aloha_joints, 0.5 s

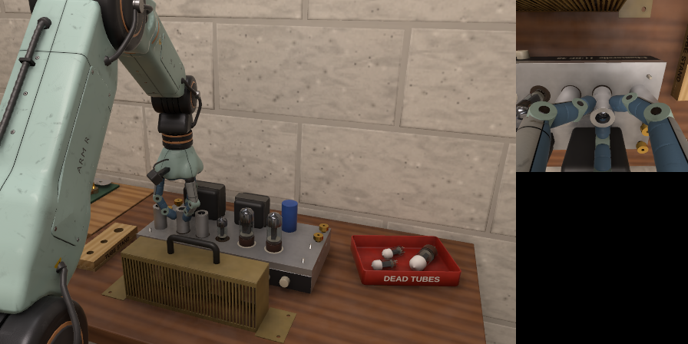R joints -15 26 91 -2 55 -45, 501 134 981, 1 1 -100, 49 87 1, 19, tips 0 -16 145, 15 9 145, -16 10 145. Torso joints 265. Base. Camera -232 -325 1408, 87 34 -37, 37 -93 0
[-0.256, 0.448, 1.589, -0.040, 0.954, -0.784, 0.13, 0.000, -0.016, 0.145, 0.015, 0.009, 0.145, -0.016, 0.010, 0.145, 0.265, 0.000, 0.000, 0.000]

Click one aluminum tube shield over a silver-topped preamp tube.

[-0.256, 0.480, 1.590, -0.042, 0.927, -0.782, 0.27, 0.000, 0.018, 0.119, -0.028, -0.016, 0.101, 0.026, -0.015, 0.102, 0.264, 0.000, 0.000, 0.000]
